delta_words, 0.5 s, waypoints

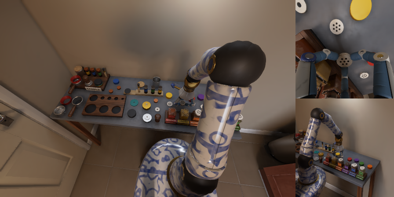R 224 647 425, 0 100 1, 91 0 42, 33, tips 0 -25 132, 21 12 131, -21 12 131. Base. Camera 1519, 0 81 58, 100 0 0

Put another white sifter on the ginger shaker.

R left 4 up 89 near 47 ccw 32 close 15t500504498i495497497m506497497
